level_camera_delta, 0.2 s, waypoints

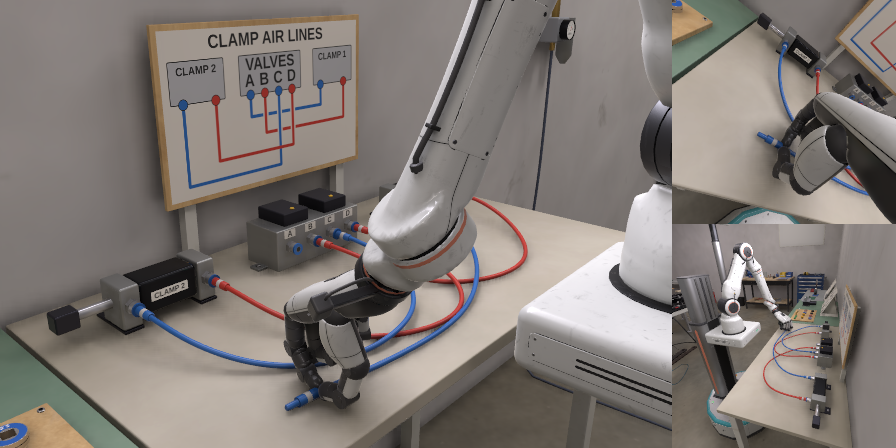R -17 475 679, 0 100 1, -61 0 79, 0, tips 25 57 153, 26 79 155, 9 64 89, -14 61 80, -31 60 72. Base. Camera 473, 0 34 94, 100 1 0

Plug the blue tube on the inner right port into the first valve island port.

R500489500500500500500t502516492i504484491m500500500r500501500l501499500 B500500500
